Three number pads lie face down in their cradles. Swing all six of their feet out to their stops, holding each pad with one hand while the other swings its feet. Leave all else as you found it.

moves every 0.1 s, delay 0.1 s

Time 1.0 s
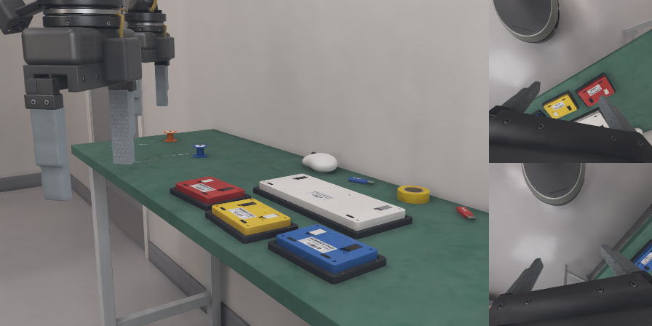C514 R467530362500600499521500598110e441441308 L459531473500600500521500598110e416439511

hold
R500503500 L500503500
R500509500e500509500 L500509500e500509500
R500518500e500518500 L500518500e500518500
R500524500e500524500 L500524500e500524500
R500526500e501525500 L500526500e501525500
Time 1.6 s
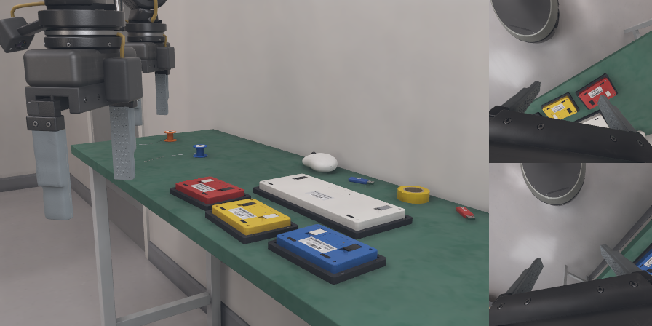C514 R467537362500600499521500598110e441447308 L459538473500600500521500598110e416445511

R500525499e501524500 L500525500e501524500
R500520499e499521500 L500520500e499521500
R500511500e498514500 L500511499e497514499
hold
hold
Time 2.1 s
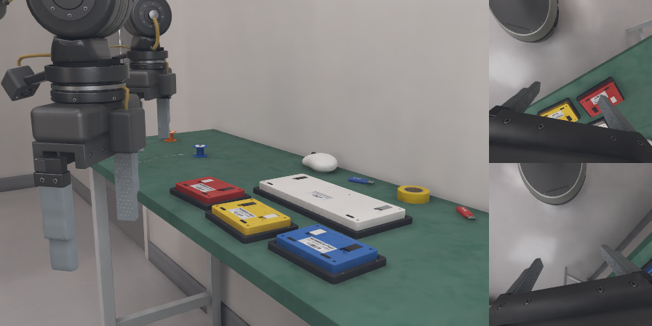C514 R467545362500600499521501598110e440456308 L459546473500600500521500598110e416454511

hold
hold
hold
R500500500501503499460 L503501498499505499492
R501499500502506497460 L508501496498510499500
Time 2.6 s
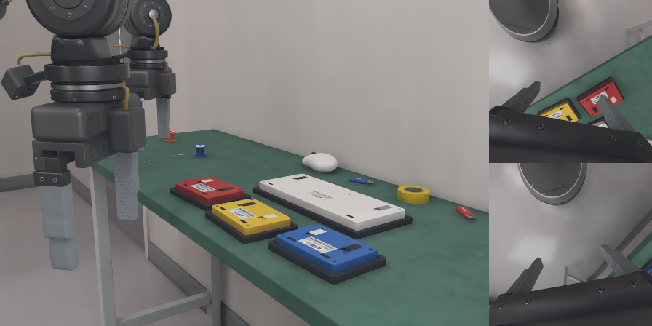C514 R467545362501600500522500597110e441456308 L460546473500600499523500597110e416454511

R503499500504510496460 L514502493497517498500
R505499501506512495460 L518503490497522497500
R506498501507515494500 L522504487496527495500
R507497502508518493500 L526504485495532493500
R507497503509520494500 L527503485496533492500
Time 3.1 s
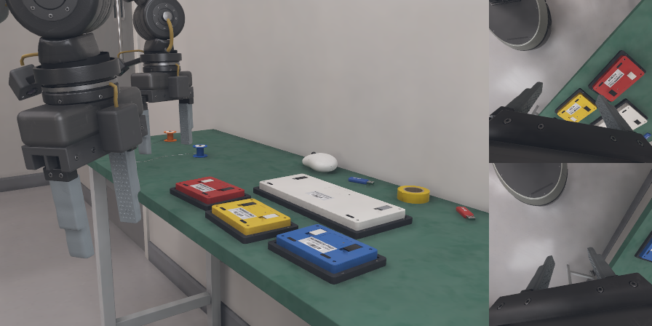C514 R470544362511599509544487589063e441458301 L470548467505600492562503579102e421456510

R507497503510519494500 L527503485496533492500
R507497502511519494500 L527503485497534491500
R508497503512519495500 L527504485497534490500
R508497504512519496500 L526503485498533489500
R508497504512518496500 L526503486498533488500
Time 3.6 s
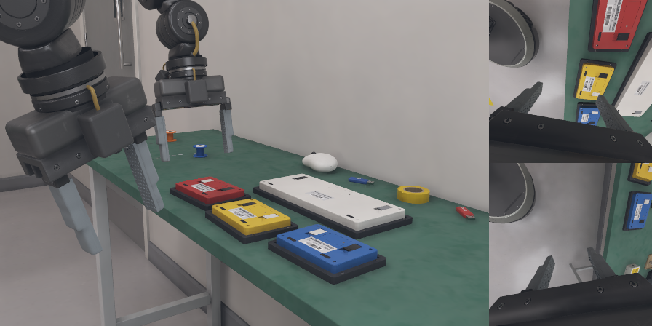C514 R474543364526594522569467564063e442462292 L483549460513597481595493530102e428458507

R509497503513518496500 L526503486498533487500
R509497503514517496500 L524503486499532487500
R509497504514517497500 L524503487500532486500
R509497504515517498500 L524503487500532486500
R510497505515517498500 L523503487501532485500
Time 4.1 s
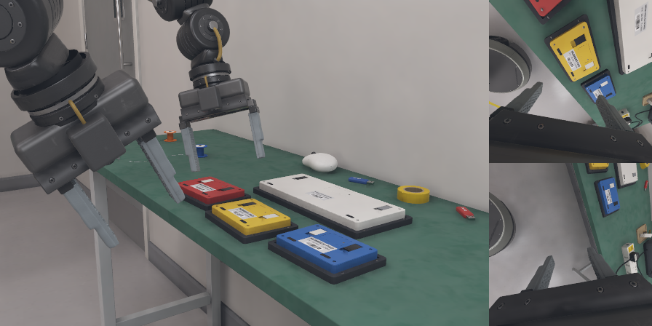C514 R478541366539586534582451530063e443468284 L496551453520593470592471473102e433460505

R510498505515516498500 L522503488501532484500
R510498504516516499500 L522503488502531483500
R510497504517515499500 L521503489502530483500
R510497505517515500500 L520504489502530482500
R510497505518514500500e501516489 L518504489503529481500
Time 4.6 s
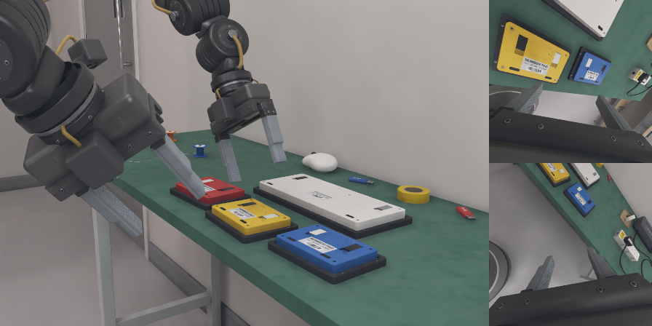C514 R484540369551574544584447491063e444476278 L508553447527587460553451430102e439463502

R510497506518514500500e501518489 L518505490504529480500
R511497505518513500500 L517504491504529480500
R511498505518512501500 L515505491504528480500
R511498506520512501500 L515505491505528479500
R511497506520511502500 L514506492505527478500
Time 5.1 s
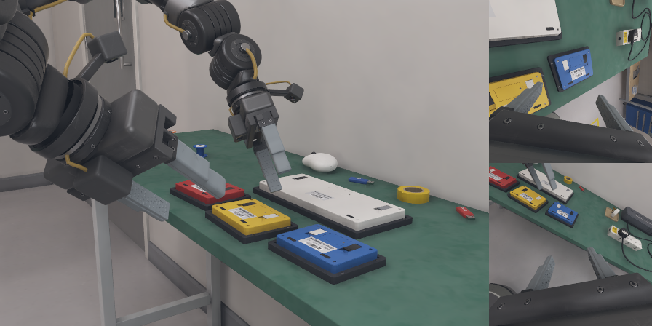C514 R489539372562559553579457455063e444488273 L516556442534580450493450414102e443466500

R512497506520510502500 L513506493505526477500
R512497506520510502500 L511507494506526477500
R512498506520510502500 L510507494507525476500
R512498506521509502500 L509508495507524476500
R512498506521508502500 L507509496507523476500
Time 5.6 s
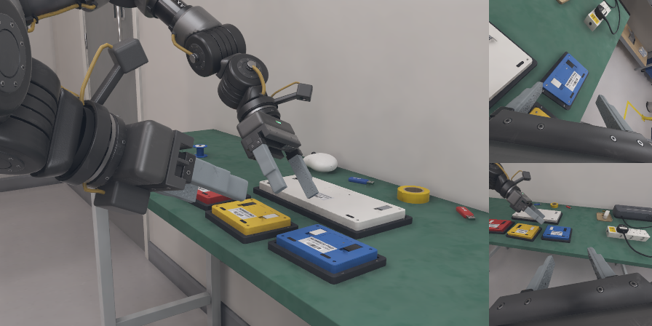C514 R495537375569542559570482431063e444505269 L522559439540571442438474426102e447471500

R511498506519506502500 L505508497506520478500
R510498505515504502500 L503507497505516482500
R509499505509503501500e499514502 L502508498504510488500
R509499506504501500500e502504505 L501509499502506494500
L501506500
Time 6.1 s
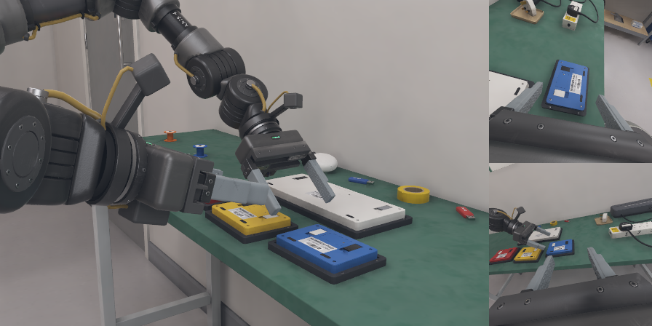C514 R501537378572531562565500424063e443516269 L524564437543565437418500443102e449476499

R502500502
hold
hold
hold
hold
L500504500
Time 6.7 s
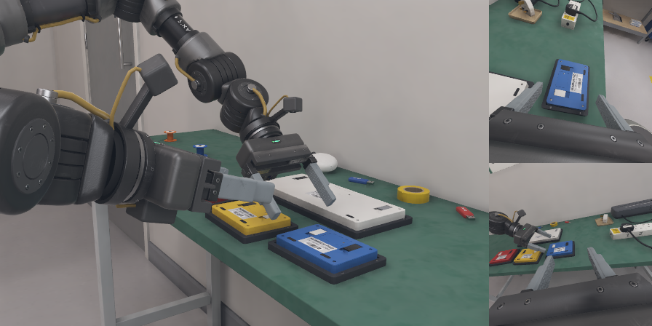C514 R501537379572531562565500424063e443516270 L524565438543564437418500443102e450477499

L499509500500500499500
L499514500
L499516500
L500516500
L500516500
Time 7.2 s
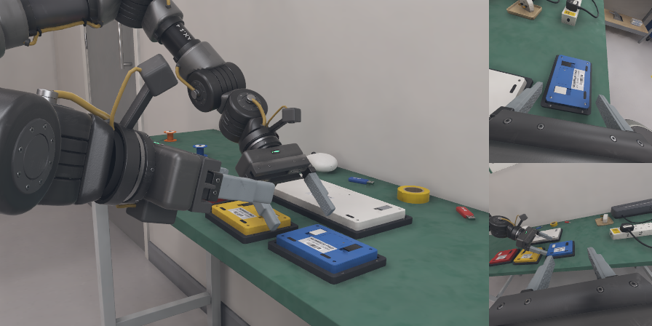C514 R501537379572531562565500424063e443516270 L524570438544564437418500443102e452481498

L500513500
L500507500
hold
L499501500
L499500500500500500460
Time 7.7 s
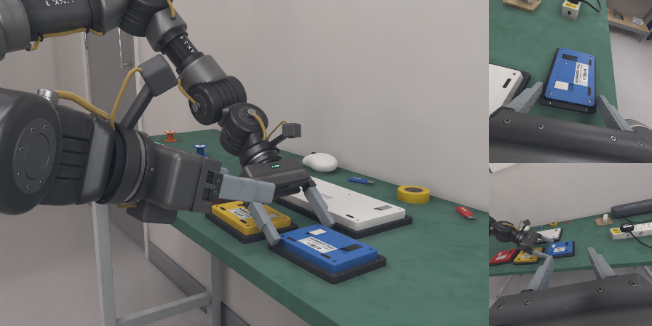C514 R501537379572531562565500424063e443516270 L524575438544564437418500443102e453484498

L500500500500500500460
L500500500500500500460
L500500499500500500460
L500500499500500500490
L500500500500500500490
L500500500500500500490
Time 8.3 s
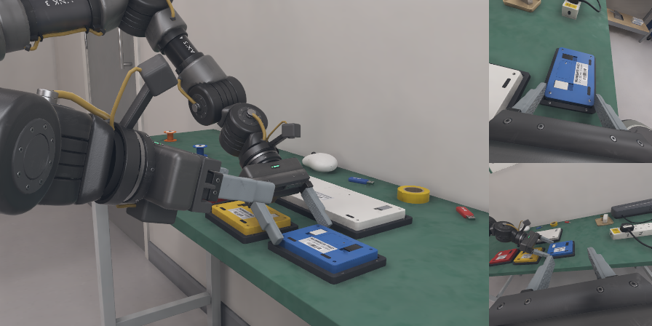C514 R501537379572531562565500424063e443516270 L524575437544564437418500443090e453484498

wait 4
R503501503 L500495500
R507503507 L499489500
R512505511 L500478498500499500500
R516506513 L500470496
R520507517 L500461490501498499500
R524508519 L499459482501497499500
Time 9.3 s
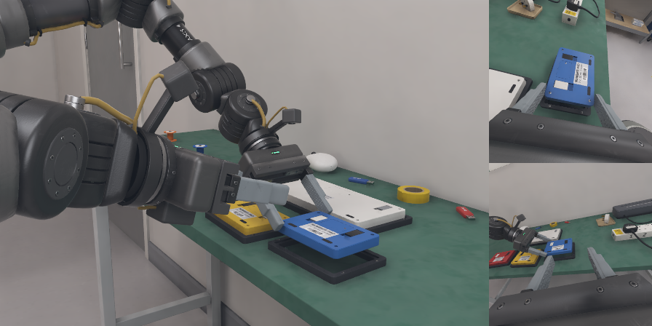C514 R507539384572531562565500424063e445518277 L524566437544564438418500442090e450476499

R525509522 L499468469501496498500
R525510521 L499483461501495498500
R525510521 L500495460501496498500
R525509521 L500501465500497499500
R522508519 L499503474500498499500
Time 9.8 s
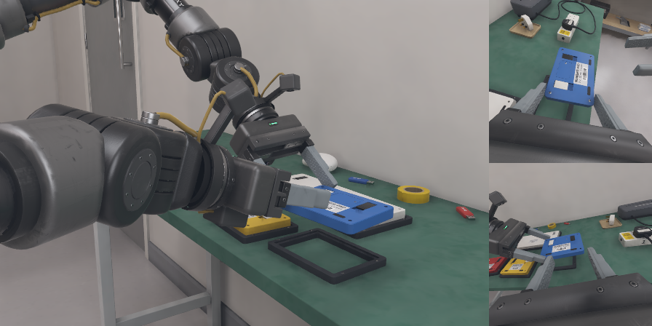C514 R520544395572531562565500424063e449520292 L524555420551565443423504436090e454467489

R518506515 L498502483
R512504511 L499501491500499499500
R508503507
R504502504
L499499500
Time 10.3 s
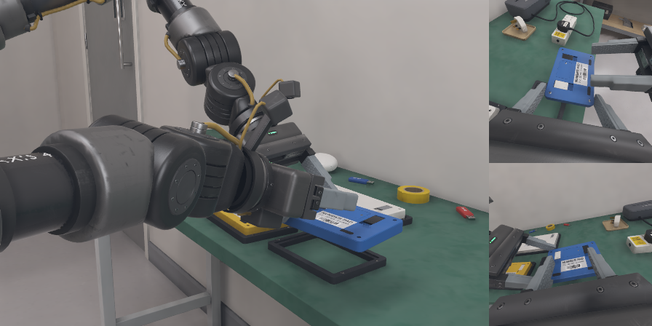C514 R527547401572531562565500424063e450521300 L524556414553564444425505435090e457467486

hold
hold
L500499500499500500500
hold
hold
R505504505501500499500
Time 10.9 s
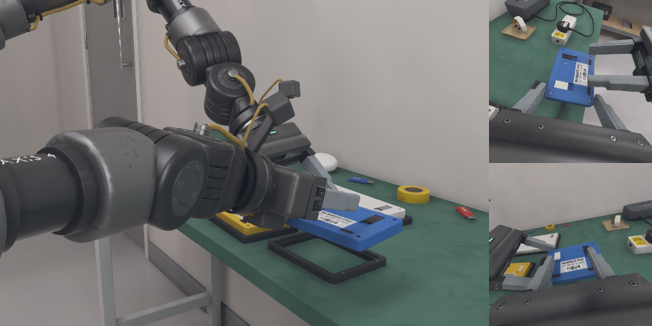C514 R528547401572531562565500424063e450521300 L524556414552564444424504435090e456468487

R510508509
R510510510501500499500
R508509507
R505510505
R503509502
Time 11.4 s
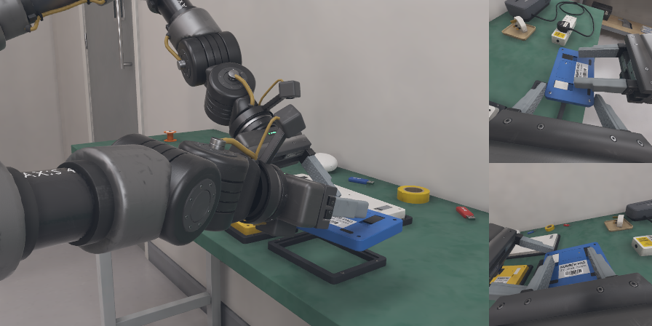C514 R532551405572529563565500424063e449524307 L524556414552564444424504435090e456468487

R503507503
R504503504500499500500
R507501507500498500500
R509499508500498500500
R507496506
